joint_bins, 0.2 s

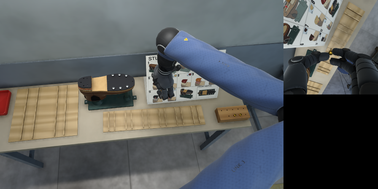R joints 114 65 -121 112 -78 6 -65, 663 -484 1007, 0 0 -100, -94 -34 0, 3, tips 0 -15 159, 15 13 161, -15 8 159. Torso joints 754. Base. Camera 197 -319 1898, 45 -7 -89, -12 -99 2

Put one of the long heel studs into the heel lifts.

133 112 125 132 133 134 146 0 128 128 128 128 128 128 128 128 128 129 128 128 128
